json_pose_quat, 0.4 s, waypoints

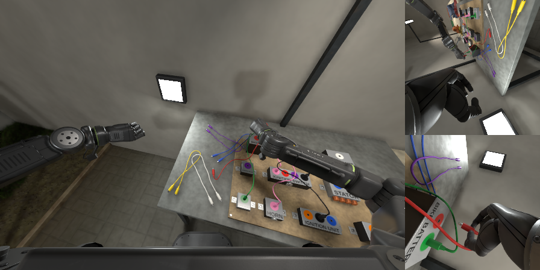R 568 -278 154, 60 -62 -50, 73 68 3, 1, tips 15 29 90, 15 47 92, 6 38 53, -8 35 47, -18 35 43. L 491 259 220, 86 -13 -50, 15 99 0, 7, tips 14 -26 91, 15 -53 92, 5 -37 62, -8 -34 56, -18 -33 50. Base. Head 0 50. Camera 130 0 623, 64 0 -77, 0 -100 0
{"right": {"position": [0.568, -0.278, 0.154], "rotation": [0.465, 0.350, 0.791, -0.187], "gripper": 0.001, "thumb": [0.015, 0.029, 0.090], "index": [0.015, 0.047, 0.092], "middle": [0.006, 0.038, 0.053], "ring": [-0.008, 0.035, 0.047], "little": [-0.018, 0.035, 0.043]}, "left": {"position": [0.491, 0.259, 0.220], "rotation": [0.500, 0.066, 0.863, -0.037], "gripper": 0.007, "thumb": [0.014, -0.026, 0.091], "index": [0.015, -0.053, 0.092], "middle": [0.005, -0.037, 0.062], "ring": [-0.008, -0.034, 0.056], "little": [-0.018, -0.033, 0.050]}, "base": [0.000, 0.000, 0.000], "head": [0.001, 0.873]}

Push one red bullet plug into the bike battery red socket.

{"right": {"position": [0.567, -0.286, 0.142], "rotation": [0.514, 0.321, 0.771, -0.196], "gripper": 0.000, "thumb": [0.017, 0.045, 0.081], "index": [0.019, 0.031, 0.081], "middle": [0.006, 0.038, 0.052], "ring": [-0.008, 0.035, 0.048], "little": [-0.018, 0.034, 0.043]}, "left": {"position": [0.490, 0.259, 0.221], "thumb": [0.014, -0.025, 0.091], "index": [0.014, -0.054, 0.092]}, "head": [-0.002, 0.874]}
